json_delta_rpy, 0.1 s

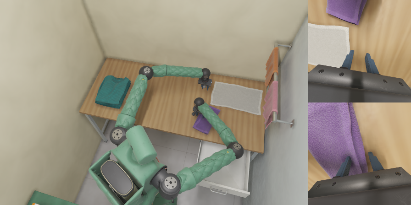R 778 62 837, 4 -12 -99, -26 96 -13, 52. L 963 173 972, 4 -8 -100, -37 92 -9, 35. Base. Camera -103 -501 2698, 31 44 -84, 72 -69 -10

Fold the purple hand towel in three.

{"right": {"position": {"x": 1.1, "y": -1.0, "z": 0.5}, "grip": 0.37}}
